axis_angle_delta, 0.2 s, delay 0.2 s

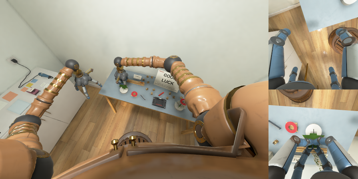R 701 -1 152, -3 -1 -100, 94 35 -3, 6, tips 0 -14 174, 12 -1 173, 0 12 173, -12 0 173. L 661 324 214, 0 0 -100, 0 -100 0, 195, tips 0 110 179, 110 0 179, 0 -110 179, -110 0 179. Camera 107 -11 938, 52 -10 -84, -19 -98 0

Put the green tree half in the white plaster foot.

right position: -0.1 0.3 -0.9; rotation: -0.75 -0.64 0.15 0.1; gripper: 0.0; thumb: 0.0 0.5 -0.3; index: -1.0 0.3 -0.6; middle: 0.0 -1.0 -0.6; ring: 1.1 0.0 -0.7
left rotation: 0.60 -0.79 -0.13 0.1
